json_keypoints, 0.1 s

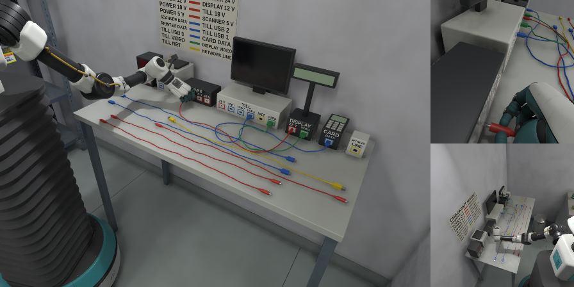R 523 -554 21, 40 -18 -90, -41 -91 0, 1, tips 17 34 107, 19 55 108, 7 45 62, -10 43 56, -22 42 51. Base. Camera -706 -919 695, 79 15 -59, 21 -98 3
{"arm": {"points": [474.3, -532.8, 129.1, 526.9, -544.4, 21.4, 518.4, -563.4, 21.3], "thumb": [17.1, 34.3, 106.5], "index": [18.6, 55.2, 108.3], "middle": [6.6, 45.1, 62.5], "ring": [-10.4, 43.3, 55.5], "little": [-21.8, 41.6, 51.0]}, "base": [0.0, 0.0, 0.000]}

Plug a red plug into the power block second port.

{"arm": {"points": [478.7, -533.9, 130.0, 531.0, -545.5, 22.2, 522.8, -563.8, 22.1], "thumb": [18.2, 41.5, 103.4], "index": [20.0, 48.3, 104.5], "middle": [6.6, 45.2, 62.4], "ring": [-9.7, 42.8, 55.9], "little": [-21.3, 41.5, 51.1]}, "base": [0.0, -0.1, 0.000]}
